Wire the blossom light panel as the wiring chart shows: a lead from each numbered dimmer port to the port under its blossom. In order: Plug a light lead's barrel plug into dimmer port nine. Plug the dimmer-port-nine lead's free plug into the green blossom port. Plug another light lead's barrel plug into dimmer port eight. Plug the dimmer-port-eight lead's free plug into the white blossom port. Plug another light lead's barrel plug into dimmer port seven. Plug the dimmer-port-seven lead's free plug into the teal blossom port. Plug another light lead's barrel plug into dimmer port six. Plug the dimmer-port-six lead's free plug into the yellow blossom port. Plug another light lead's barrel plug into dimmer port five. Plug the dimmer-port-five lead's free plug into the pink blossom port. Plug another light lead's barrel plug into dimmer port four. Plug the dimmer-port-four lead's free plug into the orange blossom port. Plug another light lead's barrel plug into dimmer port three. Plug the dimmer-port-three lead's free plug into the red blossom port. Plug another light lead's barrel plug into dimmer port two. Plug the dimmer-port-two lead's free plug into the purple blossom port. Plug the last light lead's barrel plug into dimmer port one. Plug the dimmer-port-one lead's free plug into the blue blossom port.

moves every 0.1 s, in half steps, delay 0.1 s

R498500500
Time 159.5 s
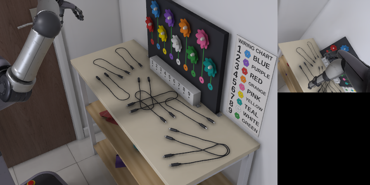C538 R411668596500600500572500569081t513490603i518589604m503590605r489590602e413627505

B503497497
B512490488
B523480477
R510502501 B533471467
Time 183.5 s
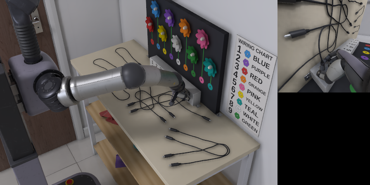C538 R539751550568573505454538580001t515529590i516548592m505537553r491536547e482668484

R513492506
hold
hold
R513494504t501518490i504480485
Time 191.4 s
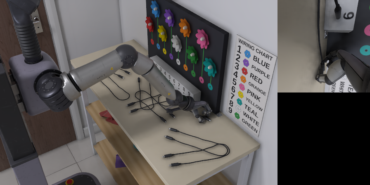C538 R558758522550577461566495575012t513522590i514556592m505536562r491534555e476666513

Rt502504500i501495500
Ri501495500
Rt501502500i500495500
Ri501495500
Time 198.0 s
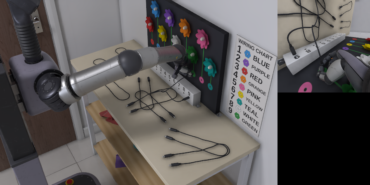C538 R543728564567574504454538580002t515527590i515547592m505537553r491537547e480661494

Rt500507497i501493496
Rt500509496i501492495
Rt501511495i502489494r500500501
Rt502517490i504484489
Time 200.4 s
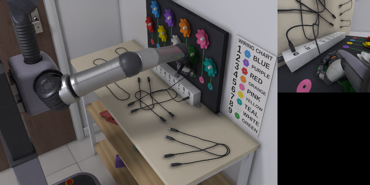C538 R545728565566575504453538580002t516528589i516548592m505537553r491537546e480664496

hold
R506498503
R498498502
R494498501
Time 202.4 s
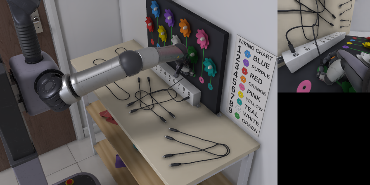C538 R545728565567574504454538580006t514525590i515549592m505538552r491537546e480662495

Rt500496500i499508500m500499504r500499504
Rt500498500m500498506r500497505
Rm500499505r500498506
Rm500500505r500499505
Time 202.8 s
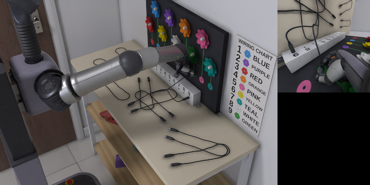C538 R545728565567575504454538580013t514521590i514557592m505537556r491534551e480662495

Rm500500505
Rr500500502
hold
Rm500500501r500500501e503506496
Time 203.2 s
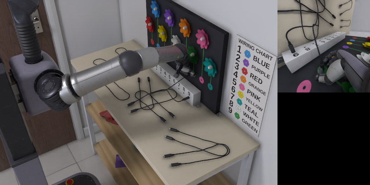C538 R545728565567575504454538580013t514521590i514557592m505536561r491534555e480662495

Re508518487
Re511526480
R498498500e513534478
Re512532482
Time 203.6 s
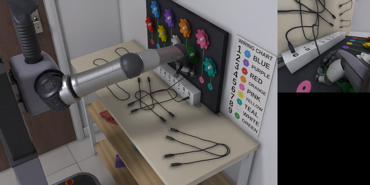C538 R544728565567575504454538580013t514521590i514557592m505536562r491534555e481666492

R496494501
R494486503
R484478502
R472470500
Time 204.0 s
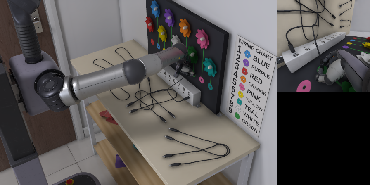C538 R544727565567575504454538580013t514521590i514557592m505536562r491534555e482667491

R452466488
R436460474e486452443
R420454456e479444422
R411448441500504500500e470440411
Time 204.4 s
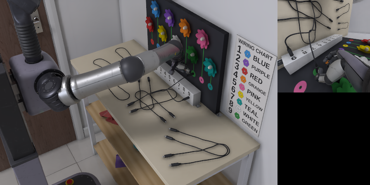C538 R536721563567574504454538580013t514521590i514557592m505536562r491534555e480659482

R414454443502520502500e464436424
R425472452504540503500e458430455
R439492470508560503500e453422498
R451510482508576503500e450418537
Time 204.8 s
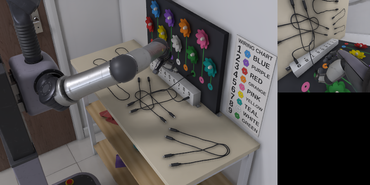C538 R522714553566575496466536587013t514521590i514557592m505536562r491534555e473647473

R456518488510584503500e452424563
R458520489512588500500e457440572
R460520489514588498500e465458571
R460520489513588494500e471472572
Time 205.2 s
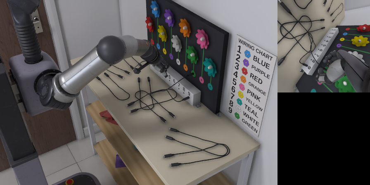C538 R515717549557576469511530595013t514521590i514557592m505536562r491534555e465636484

R460522489511588494500e470478581
R460520491511588492500e473486582
R460520491509588491500e477496582
R460520489509588491500
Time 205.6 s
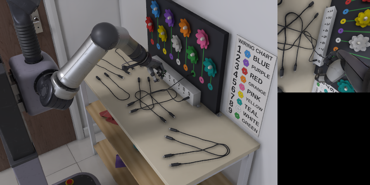C538 R508721547538577449559522578013t514521590i514557592m505536562r491534555e461633497

R460522487507588489500
R458522489505588489500
R458522489502588488500e493526568
R458522489500588488500e498532561
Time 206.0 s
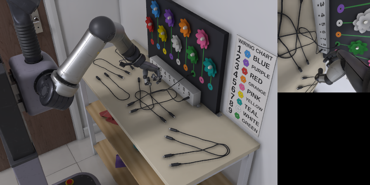C538 R500725544512578439591515538013t514521590i514557592m505536562r491534555e458636510

R458522487500586488500e501536554
R458522487498586488500e502538548
R458520487496586488500e506540544
R458520487495588491500e509542537
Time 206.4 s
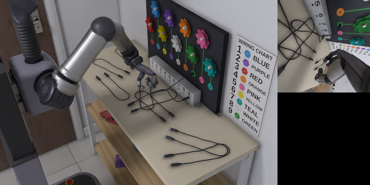C538 R492729542485578439599508486013t514521590i514557592m505536562r491534555e458642519

R458522487495588491500e514544530
R458522489493586491500e517544522
R460520489491582491500e518542516
R462520489491578493500e519538510
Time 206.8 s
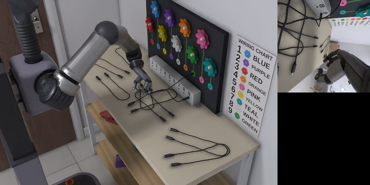C538 R484733540460578451578501438013t514521590i514557592m505536562r491534555e461649523

R466524490491566495500e519536506
R473532492494554497500
R481544496496534499500
R490554497498518498500
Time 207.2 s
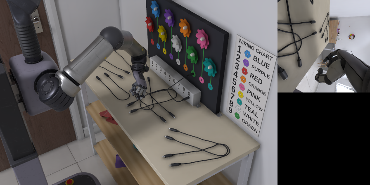C538 R478738539447577466549496413013t514521590i514557592m505536562r491534555e464656524

R496552499
R498544500500502500500
R498526500
R498512500
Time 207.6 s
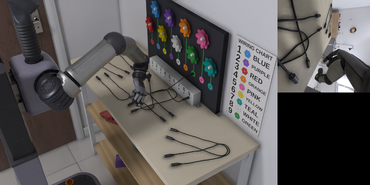C538 R478747539445577468544495410013t514521590i514557592m505536562r491534555e465661526

hold
hold
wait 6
R498514498500508500500
R496530499500516498500
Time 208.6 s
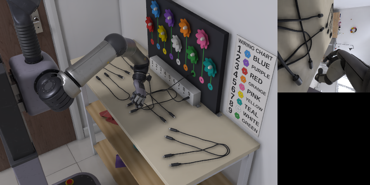C538 R478748539445577468544495410013t514521590i514557592m505536562r491534555e465662527

R496542499500516498500
R498540498e512534500
R498534498
R498526500
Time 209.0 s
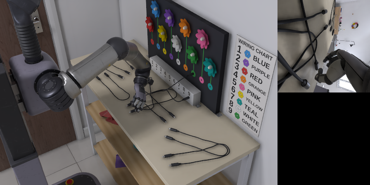C538 R477755539443577473537494407013t514521590i514557592m505536562r491534555e467668527

R498518500
R498512500
hold
hold
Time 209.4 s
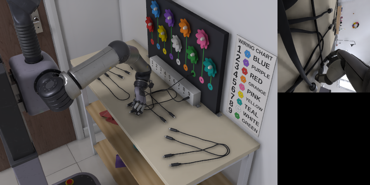C538 R477758539443578473537495407013t513521590i514557592m505536562r491534555e468670527

Rt501500501
Ri500500499
hold
R498502500500498500500t502503501i501495500
R500496502500486500500t502504501
R501492504500476500500i500495500
R501492504500478500500t501503500i500495500
